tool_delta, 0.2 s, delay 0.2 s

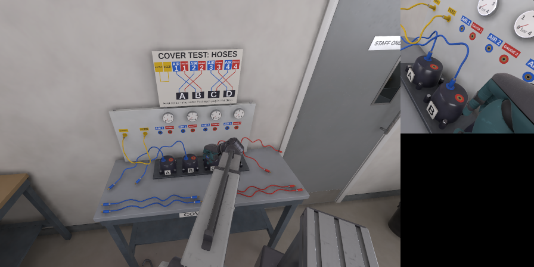R 33 700 735, -26 96 5, -56 -19 80, 8, tips 15 29 122, 15 67 123, 6 37 87, -9 31 78, -19 32 71. Base. Head -64 35. Camera 1696, 0 58 82, 100 0 0

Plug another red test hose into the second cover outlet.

R531510519498529545499t500500500i500500500m500499500r500500500l501500500
